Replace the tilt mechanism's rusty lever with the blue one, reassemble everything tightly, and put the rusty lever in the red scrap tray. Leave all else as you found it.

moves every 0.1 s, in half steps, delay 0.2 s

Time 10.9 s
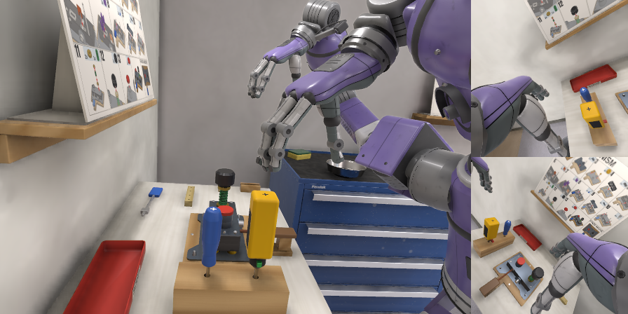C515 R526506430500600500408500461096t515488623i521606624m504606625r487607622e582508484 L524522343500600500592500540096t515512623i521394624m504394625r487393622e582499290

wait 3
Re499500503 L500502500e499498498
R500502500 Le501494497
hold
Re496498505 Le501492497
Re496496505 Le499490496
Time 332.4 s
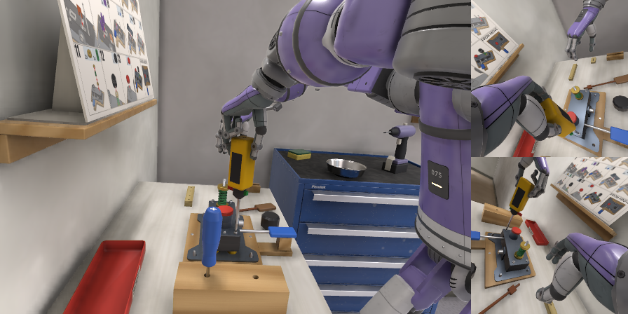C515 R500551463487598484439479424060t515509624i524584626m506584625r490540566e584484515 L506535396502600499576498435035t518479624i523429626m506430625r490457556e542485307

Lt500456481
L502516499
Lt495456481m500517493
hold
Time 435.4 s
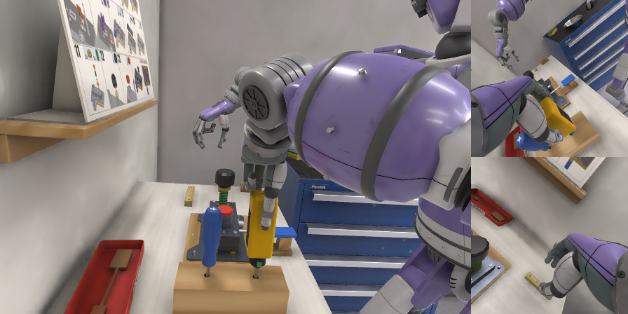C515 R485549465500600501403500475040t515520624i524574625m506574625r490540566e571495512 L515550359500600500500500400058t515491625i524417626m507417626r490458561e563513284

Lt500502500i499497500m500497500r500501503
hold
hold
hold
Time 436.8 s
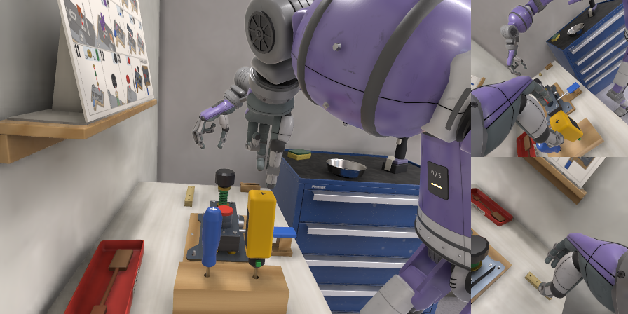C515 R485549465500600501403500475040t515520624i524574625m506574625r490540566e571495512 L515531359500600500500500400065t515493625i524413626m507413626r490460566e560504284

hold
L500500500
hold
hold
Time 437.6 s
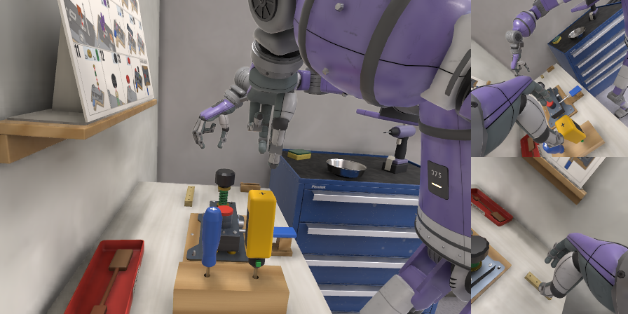C515 R485549465500600501403500475040t515520624i524574625m506574625r490540566e571495512 L515525359500600500500500400065t515493625i524413626m507413626r490460566e559501285

hold
hold
hold
hold
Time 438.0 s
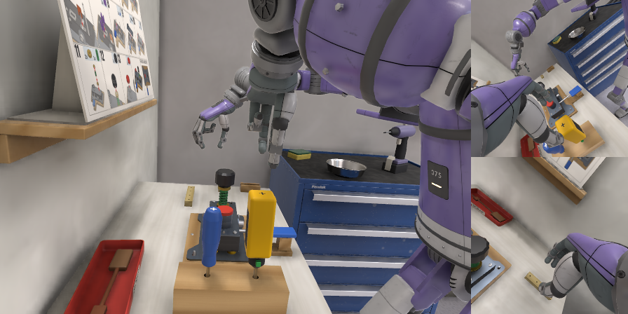C515 R485549465500600501403500475040t515520624i524574625m506574625r490540566e571495512 L515525359500600500500500400065t515493625i524413626m507413626r490460566e559501285

done
